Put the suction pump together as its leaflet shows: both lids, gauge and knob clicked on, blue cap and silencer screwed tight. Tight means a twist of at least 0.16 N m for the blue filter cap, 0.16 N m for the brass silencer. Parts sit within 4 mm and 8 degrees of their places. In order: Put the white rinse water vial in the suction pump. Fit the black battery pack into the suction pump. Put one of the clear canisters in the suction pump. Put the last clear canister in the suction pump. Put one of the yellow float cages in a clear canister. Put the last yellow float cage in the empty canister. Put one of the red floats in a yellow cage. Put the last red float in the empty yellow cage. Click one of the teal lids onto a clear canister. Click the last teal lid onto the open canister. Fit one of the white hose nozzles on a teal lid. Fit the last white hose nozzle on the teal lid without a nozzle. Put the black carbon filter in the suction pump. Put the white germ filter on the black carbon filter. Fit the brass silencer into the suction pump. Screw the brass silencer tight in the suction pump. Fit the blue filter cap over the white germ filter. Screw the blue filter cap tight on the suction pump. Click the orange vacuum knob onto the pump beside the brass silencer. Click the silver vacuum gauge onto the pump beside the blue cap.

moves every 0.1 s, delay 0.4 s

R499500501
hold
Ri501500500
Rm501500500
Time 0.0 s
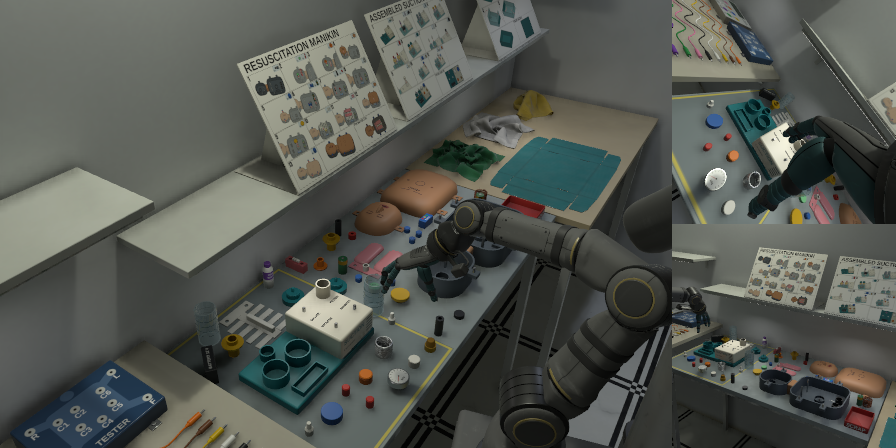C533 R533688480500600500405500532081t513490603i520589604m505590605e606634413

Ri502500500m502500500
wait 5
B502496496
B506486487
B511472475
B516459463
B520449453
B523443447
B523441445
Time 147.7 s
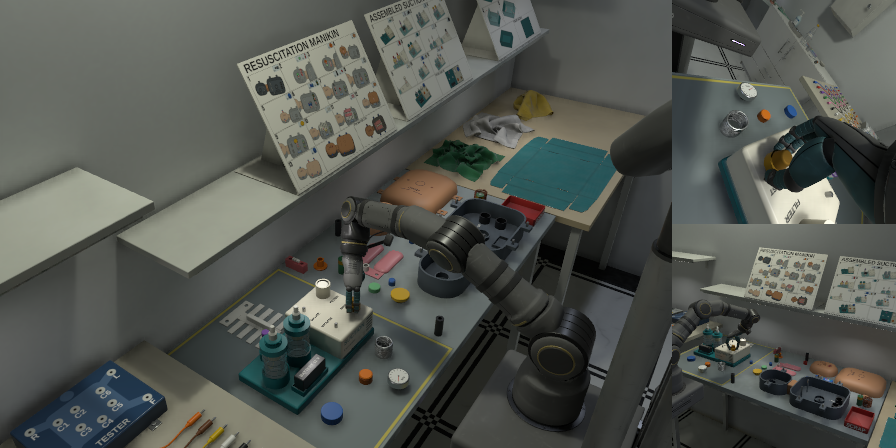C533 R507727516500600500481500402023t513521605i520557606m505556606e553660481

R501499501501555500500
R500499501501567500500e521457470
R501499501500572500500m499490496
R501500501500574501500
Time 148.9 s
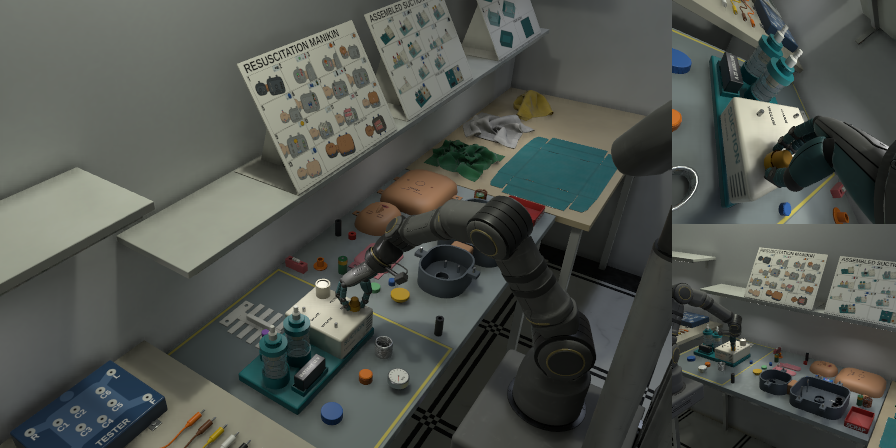C533 R507727516501600500401501517019t513522604i521554606m505555606e568636458

R500498501503565500500
R499498501503568500500
R499498501503570499500t499514496i497490497m501492497
R500499500502572499500e464582496
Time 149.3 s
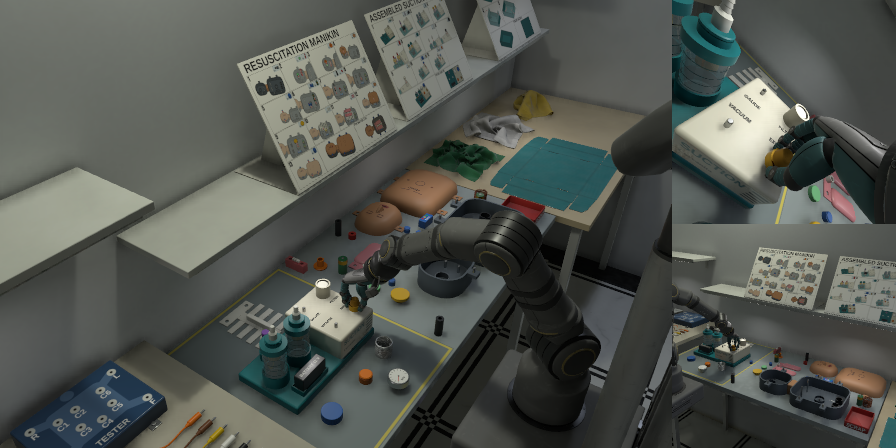C533 R507727516500600498444502583019t514524604i522556606m504555605e559643438

R500499500502573499500
R501499500501574499500
R501499500501572498500t502512497i499494498m500493497e476529557
R502499500501556498500t501504499i499498499m500497499
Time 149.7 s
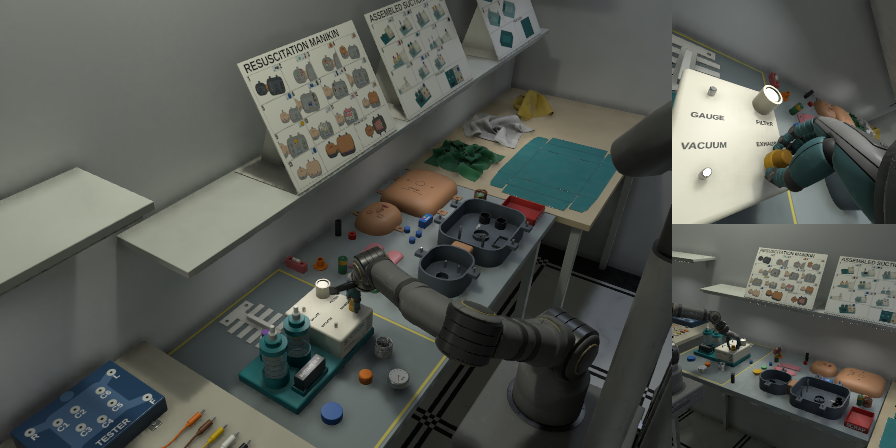C533 R507727516499600499505501600019t512522604i521554605m505555606e544672422

R502499500500536498500t501499500i500501500m500499500
Rt501498500i500501500m500501500
Rt501498500i500501500m500502500
Rt500498500i500502500m500502500
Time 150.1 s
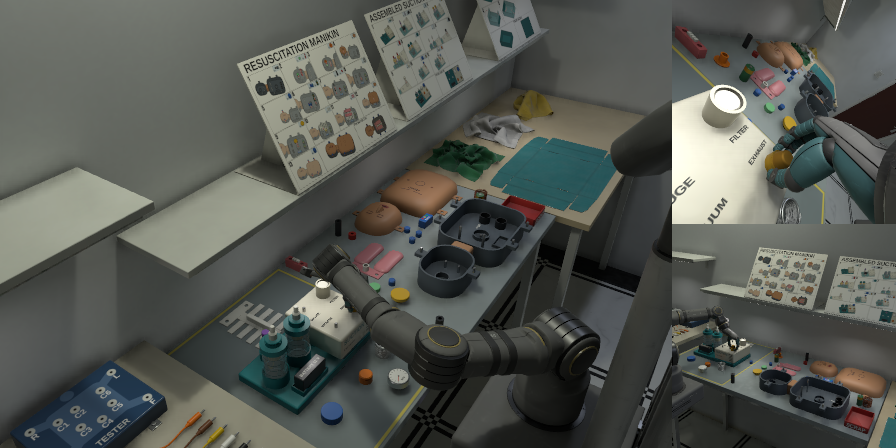C533 R507727516499600501579500561020t511522604i521554605m506556606e537683436

R500500501t500496500i500506500m500506500
Rt501493500i499509500m500508499
Rt501495500i499507500m500506499
Rt501497500
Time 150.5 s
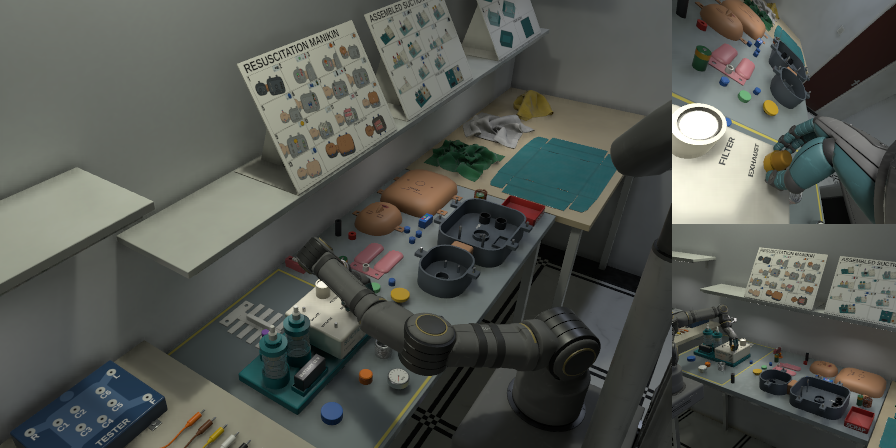C533 R507727516500600501587499549025t511519604i521557605m506558606e536684440

R501500501500495500500
R500500501500476500500
R500500500500454500500e512492455
R500499500500437500500
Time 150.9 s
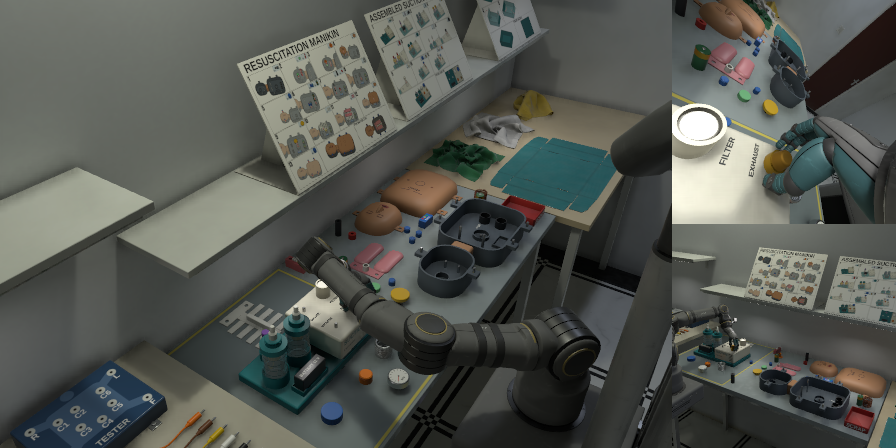C533 R507727516500600500587499549038t512514604i520565605m506565605e536684441

R501498500500429500500
R502499500501427500500e529455462
R502499500501427500500
R503500500501429500500
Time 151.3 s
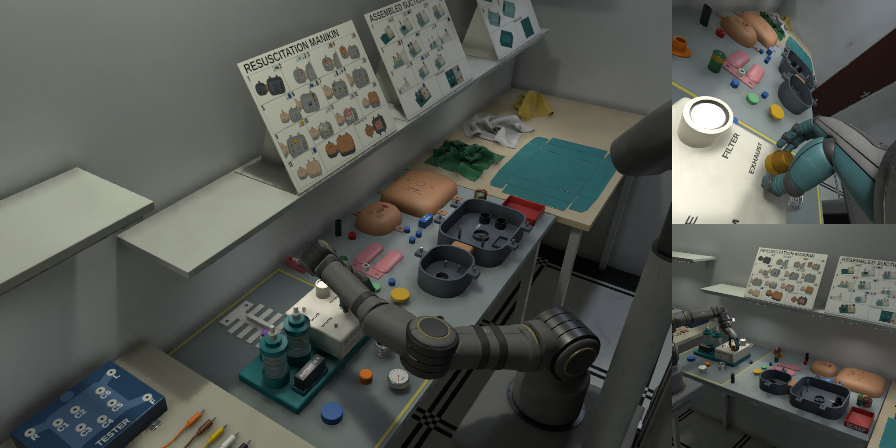C533 R507727516500600500570500571039t512514604i520565605m506565605e538682431

R503501501501431499500
R503503501501432499500e557404575
R502502501501433500500
R500498499500431501500e555447590
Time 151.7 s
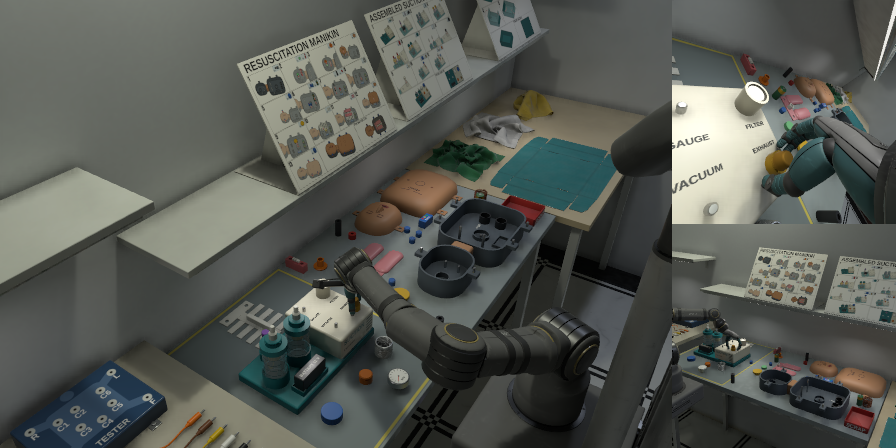C533 R507727516500600499499501600039t512514604i520565605m506565605e548664423

R498497498501429501500
R496497499501426501500
R497497501500426502500i501499500
R498497502499425502500
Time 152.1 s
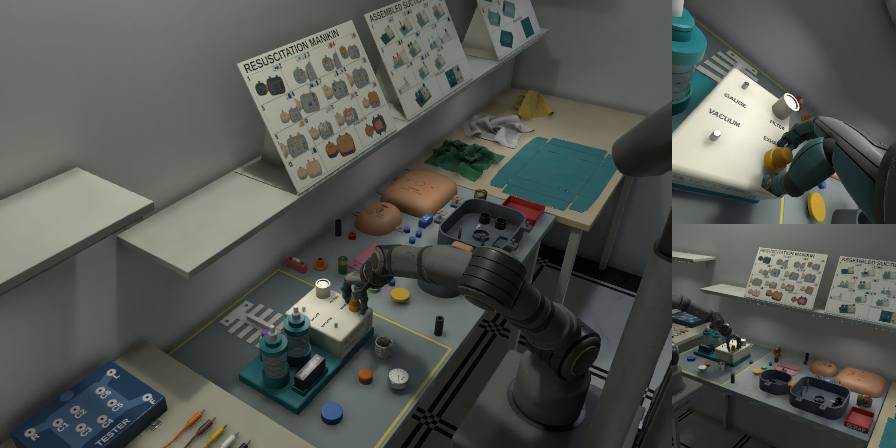C533 R508728517501600499432502574039t512514604i519566605m505565605e565637448

R501499502498425501500
R501500501498425500500e470537540
R502501501498426499500t500501500i500499500m500499500
R502502500498426499500t500505500i500495500m500495500
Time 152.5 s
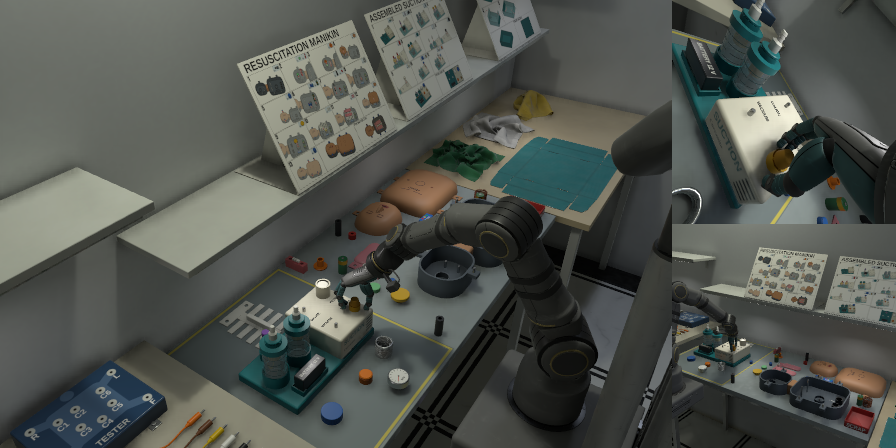C533 R507727516501600502400501504039t512514604i520565605m506565605e567638463

R503502500498427498500
R503501501499443499500t500505500i500495500m500495500
R502501501499465499500t500504500i500495500m500495500
Rt500504500i500495500m500495500
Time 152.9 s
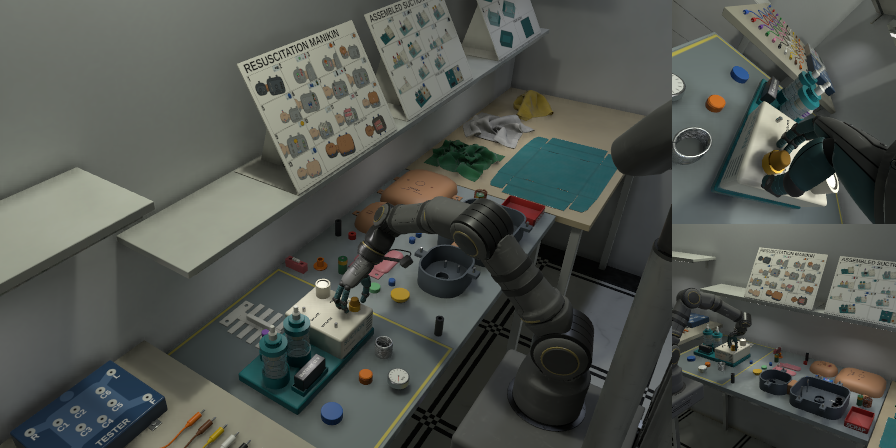C533 R507726516500600502428501430038t512514604i520564605m506564605e558650475

R501500500t500504500i500495500m500495500
Rt500504500i499500500m500501500
Rt501500500i499499500m500499500
R501500501500506500500t501506499i499496499m500496499
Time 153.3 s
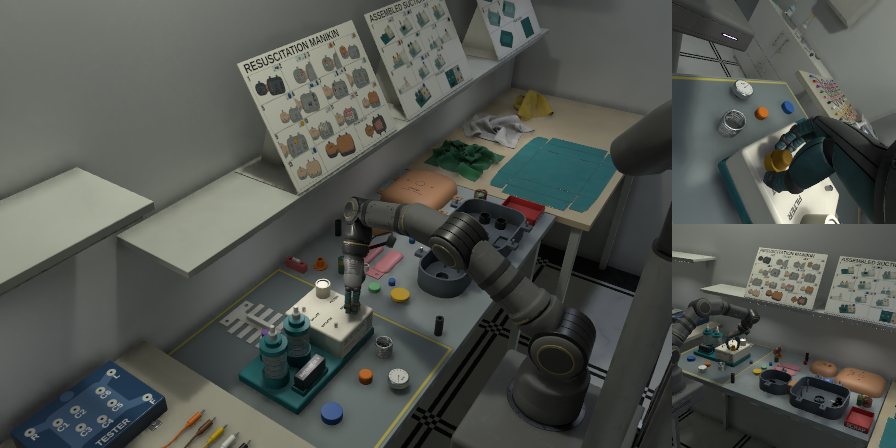C533 R507727516500600501479501402026t512519604i520558605m505558605e554659482

R500500501500526500500t501512497i499492498m500492497e506484489
R500500501500547500500t501515495i499491497m499491496
R500499501500564501500
R501499501500571501500t502515496i499491498m500491498
